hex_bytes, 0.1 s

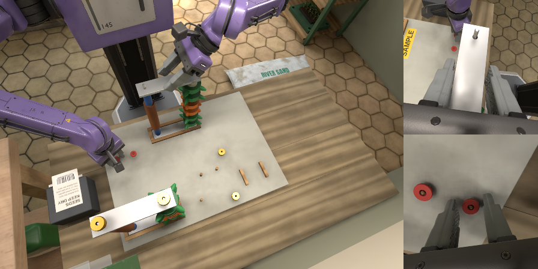R -256 754 233, 0 100 0, -63 -1 -78, 33. L -62 469 362, -66 70 -26, -36 0 93, 42. Base. Camera 786, 5 91 40, 100 -6 0

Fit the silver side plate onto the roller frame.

800800800800800800EEF8048067D78008008006CA800800800
